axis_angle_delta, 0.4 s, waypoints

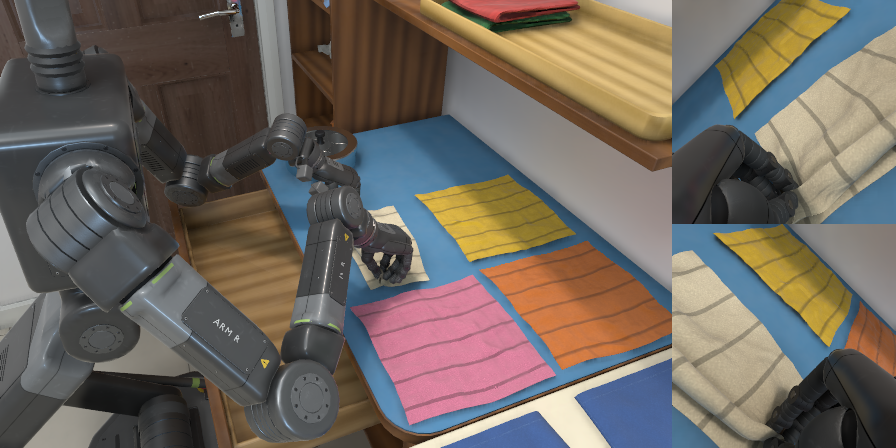R 471 -95 783, 3 1 -100, 99 15 3, 0, tips 16 32 122, 21 44 124, 4 42 123, -12 47 122, -27 49 109. L 464 108 782, 2 0 -100, -99 15 -2, 0, tips 18 -50 120, 21 -60 128, 5 -44 121, -13 -47 122, -27 -49 109. Base. Camera 150 -773 1470, 25 75 -61, 94 -34 -3

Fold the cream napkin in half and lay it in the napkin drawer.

right position: -1.1 -0.1 -0.4; rotation: -0.57 0.77 -0.28 0.1; thumb: 0.3 3.0 -1.5; index: -0.3 -1.8 -1.0; middle: 0.1 -0.6 -0.4; ring: 0.0 0.0 0.0; little: 0.0 0.1 0.0
left position: -1.3 0.0 -0.4; rotation: 0.24 0.94 -0.25 0.1; thumb: 0.2 -2.5 -1.5; index: -0.2 2.9 -1.3; middle: 0.0 0.3 -0.2; ring: 0.0 0.0 0.0; little: 0.0 0.0 0.0
base: 0.0 0.0 0.0
